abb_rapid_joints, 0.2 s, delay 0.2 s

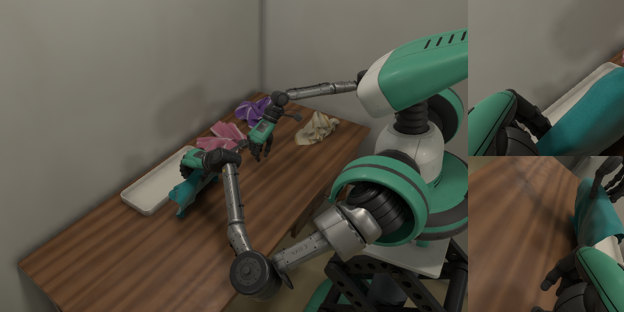R joints 81 48 -80 95 100 -57 -39, 516 -100 861, 0 -1 -100, 21 98 -1, 12, tips 15 28 124, 15 65 125, 6 44 74, -10 40 66, -22 39 59. L joints 54 46 -47 110 27 -64 44, 612 159 930, 32 -4 -95, -94 13 -32, 27, tips 19 -18 125, 19 -61 127, 5 -58 127, -13 -54 122, -28 -50 109. Torso joints 221. Base. Camera -20 814 1708, 46 -63 -62, -83 -56 -4
T_ROB_R: MoveAbsJ [81.2,48.3,-80.3,95.3,99.9,-57.4,-38.7], vmax, fine, tool0;
T_ROB_R: g_MoveTo 11.9;
T_ROB_R: Set_thumb [15.0,27.7,124.2];
T_ROB_R: Set_index [15.4,65.4,125.4];
T_ROB_R: Set_middle [6.3,43.8,74.3];
T_ROB_R: Set_ring [-10.1,40.2,66.0];
T_ROB_R: Set_little [-21.6,39.2,59.2];
T_ROB_L: MoveAbsJ [54.4,46.1,-46.5,110.2,27.4,-64.0,44.1], vmax, fine, tool0;
T_ROB_L: g_MoveTo 26.7;
T_ROB_L: Set_thumb [19.4,-17.8,125.4];
T_ROB_L: Set_index [19.4,-61.1,127.0];
T_ROB_L: Set_middle [4.5,-58.0,127.3];
T_ROB_L: Set_ring [-13.2,-53.6,121.8];
T_ROB_L: Set_little [-27.7,-50.1,109.4];
Set_torso [221.3];
Set_base [0.0,0.0,0.0];

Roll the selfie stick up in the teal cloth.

T_ROB_R: MoveAbsJ [81.2,48.4,-80.3,95.3,99.9,-57.4,-38.7], vmax, fine, tool0;
T_ROB_R: g_MoveTo 12.0;
T_ROB_R: Set_thumb [15.3,27.2,124.1];
T_ROB_R: Set_index [15.3,65.5,125.2];
T_ROB_R: Set_middle [6.2,43.6,74.2];
T_ROB_R: Set_ring [-10.1,40.2,65.8];
T_ROB_R: Set_little [-21.3,39.4,58.5];
T_ROB_L: MoveAbsJ [48.7,50.5,-46.4,117.2,26.4,-65.0,47.2], vmax, fine, tool0;
T_ROB_L: g_MoveTo 11.9;
T_ROB_L: Set_thumb [18.2,-54.9,114.4];
T_ROB_L: Set_index [20.2,-41.1,120.0];
T_ROB_L: Set_middle [4.9,-45.7,121.8];
T_ROB_L: Set_ring [-12.4,-49.3,119.9];
T_ROB_L: Set_little [-27.6,-50.1,109.4];
Set_base [-0.1,0.0,0.0];
